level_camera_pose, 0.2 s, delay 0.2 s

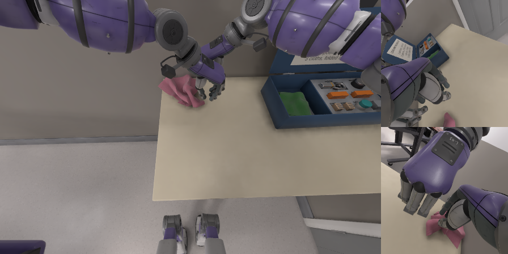R 59 353 398, 0 100 0, -100 0 0, 9, tips 15 35 125, 21 59 126, 4 59 125, -13 59 122. L 57 352 317, 0 100 5, -100 0 0, 8, tips 15 -35 124, 21 -58 126, 4 -58 125, -13 -59 121. Base. Head 0 60. Camera 1285, 0 87 50, 100 0 0
R515588349500600500400500500009t500500500i500500500m500500500r500500500 L514588329500600505400500500008t500500500i500500500m500500500r500500500 B500500500 E500500

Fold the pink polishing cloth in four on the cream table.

Rm500499500 L514588329500600506400500500009i500500499 B539526500
